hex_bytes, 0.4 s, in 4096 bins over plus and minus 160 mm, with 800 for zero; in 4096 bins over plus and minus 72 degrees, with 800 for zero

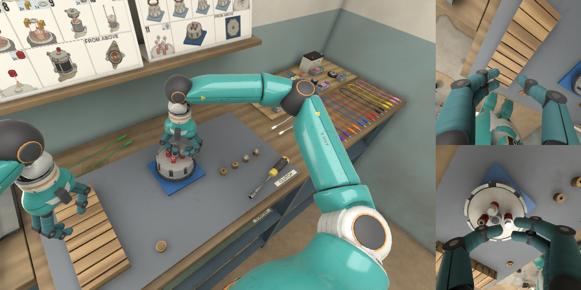R -63 570 492, 1 100 -1, 99 -1 -10, 14, tips 0 -17 130, 12 16 131, -12 11 129. L -271 507 232, 0 100 0, 39 0 92, 30, tips 0 24 145, 12 -23 147, -12 -23 147. Base. Camera 692, 7 73 68, 100 -9 0

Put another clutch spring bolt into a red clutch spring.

800802793800800800DE68008008008007EA7F9800800800800800800800800800C41800800800800800800800800800800800800
